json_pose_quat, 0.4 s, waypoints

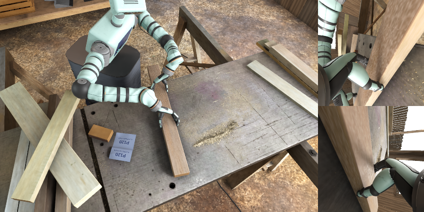R 656 -423 39, 35 -50 -79, 82 58 0, 70, tips 15 0 105, 18 86 105, 4 80 105. L 533 -240 41, 27 -38 -89, 81 58 0, 68, tips 12 -3 105, 18 -85 106, 4 -82 105. Camera 828 -969 1002, -22 54 -81, 92 39 0
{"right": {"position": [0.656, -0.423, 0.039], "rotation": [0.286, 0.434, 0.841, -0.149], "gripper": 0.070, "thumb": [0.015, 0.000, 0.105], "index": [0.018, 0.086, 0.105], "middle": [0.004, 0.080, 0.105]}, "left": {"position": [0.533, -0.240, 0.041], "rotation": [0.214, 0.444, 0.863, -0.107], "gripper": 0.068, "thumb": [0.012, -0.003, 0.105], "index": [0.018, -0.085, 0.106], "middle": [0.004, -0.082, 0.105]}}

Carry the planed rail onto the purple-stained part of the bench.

{"right": {"position": [0.655, -0.421, 0.045], "rotation": [0.289, 0.431, 0.842, -0.148], "gripper": 0.056, "thumb": [0.013, 0.034, 0.101], "index": [0.018, 0.071, 0.108], "middle": [0.003, 0.073, 0.105]}, "left": {"position": [0.532, -0.239, 0.046], "rotation": [0.216, 0.443, 0.864, -0.108], "gripper": 0.053, "thumb": [0.014, -0.033, 0.101], "index": [0.017, -0.069, 0.108], "middle": [0.003, -0.069, 0.105]}}
